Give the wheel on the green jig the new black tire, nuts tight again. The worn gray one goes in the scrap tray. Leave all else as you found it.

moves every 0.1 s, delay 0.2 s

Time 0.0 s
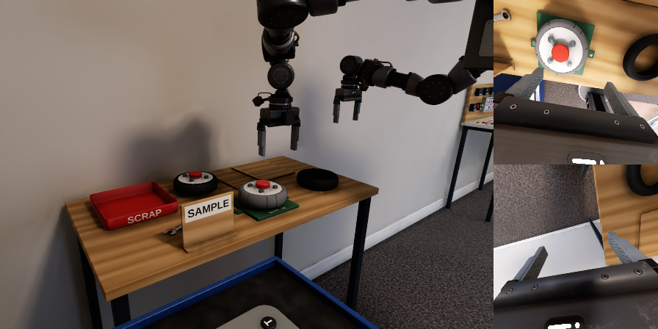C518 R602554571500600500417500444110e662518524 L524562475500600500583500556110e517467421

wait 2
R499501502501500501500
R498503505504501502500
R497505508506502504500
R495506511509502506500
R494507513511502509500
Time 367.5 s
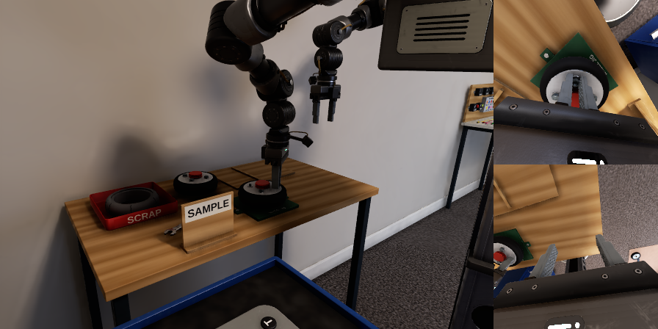C518 R570549535500600500580500559070e617453563 L523588471500600500459500409013e492483432

hold
hold
L500500501500477500506
L501500501500454500500
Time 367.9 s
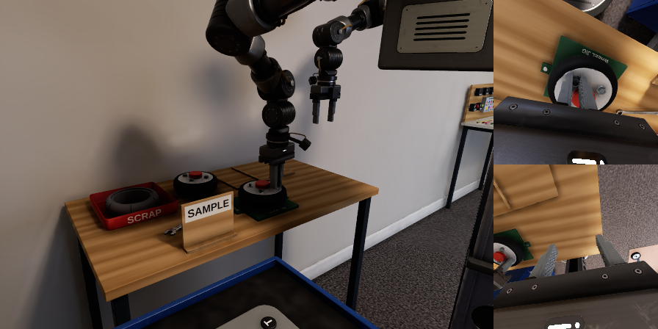C518 R570549535500600500580500559070e617453563 L523588471500600500431500428013e493480434

L501500501500440500500
L500500501500439500500
L499500501500438501500
L500500501500446501491e501513494
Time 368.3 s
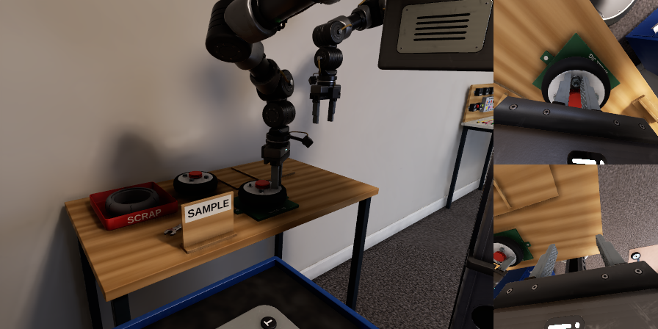C518 R570549535500600500580500559070e617453563 L523587471500600500472500404019e492484431

L500500500500484500500
L500500500500528500500
L500500499500555500500
L500500499500561500500
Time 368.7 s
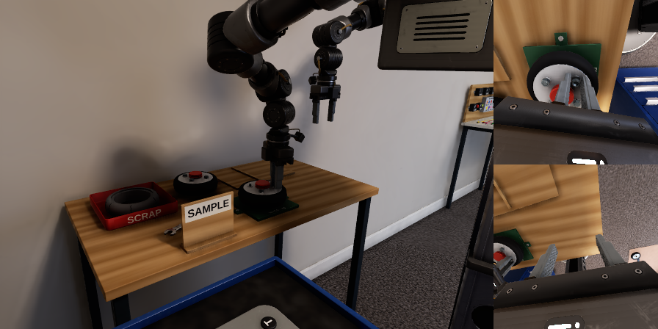C518 R570549535500600500580500559070e617453563 L523588471500600500534500406018e492489429

L500499499500562500500e502480511
L500499499500555500506
L500499500500516500500
L501499500500473500500
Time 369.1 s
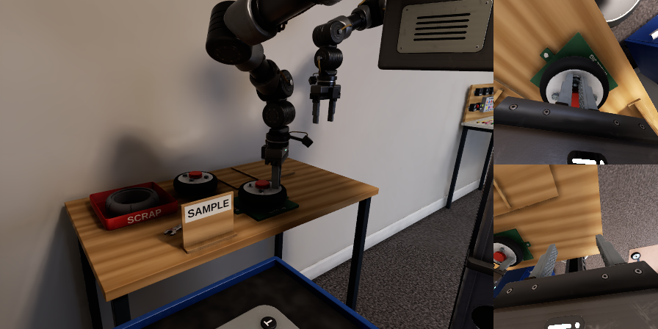C518 R570549535500600500580500559070e617453563 L523588471500600500460500408013e492483432

L500500500500445500500
L500501500500439500500e498517490
L499501501500438500500
L500500502500446500491
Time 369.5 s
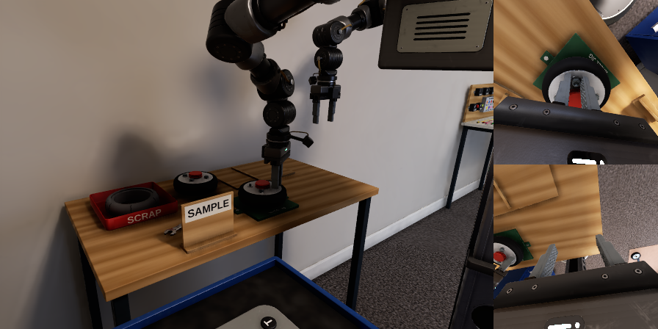C518 R570549535500600500580500559070e617453563 L523587471500600500471500404019e492484431

L500500500500484500500
L500500499500527500500
L500500499500555500500e500482509
L500500499500561500500
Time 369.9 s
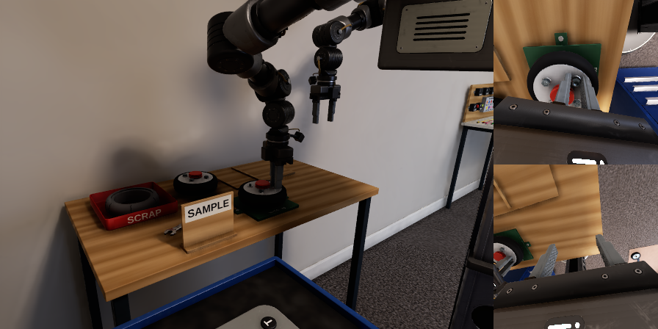C518 R570549535500600500580500559070e617453563 L523588471500600500534500406013e492490428

L500499499500562500500
L500499499500555500506
L500499500500516500500
L500499500500473500500e499506497
